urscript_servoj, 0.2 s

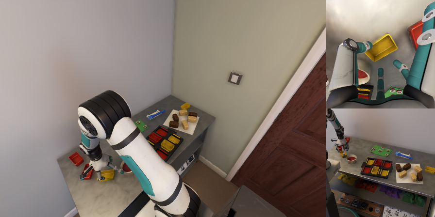R joints -12 33 114 0 33 48, 528 100 77, -1 0 -100, 81 -59 0, 72, tips 0 -44 147, 112 -36 129, 26 36 146, -26 36 147, -111 -36 131. Torso joints 727. Base. Camera 3 126 866, 55 -56 -62, -71 -70 0
servoj([-0.2081, 0.5808, 1.9873, 0.0001, 0.5794, 0.8355])
rq_move(138)
set_thumb([0.000, -0.044, 0.147])
set_index([0.112, -0.036, 0.129])
set_middle([0.026, 0.036, 0.146])
set_ring([-0.026, 0.036, 0.147])
set_little([-0.111, -0.036, 0.131])
set_torso([0.727])
set_base([0.000, 0.000, 0.0000])

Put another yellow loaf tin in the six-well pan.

servoj([-0.2113, 0.6223, 1.9840, 0.0075, 0.5355, 0.8324])
rq_move(139)
set_index([0.112, -0.036, 0.130])
set_ring([-0.025, 0.035, 0.147])
set_little([-0.114, -0.037, 0.129])
set_base([0.000, 0.000, -0.0001])
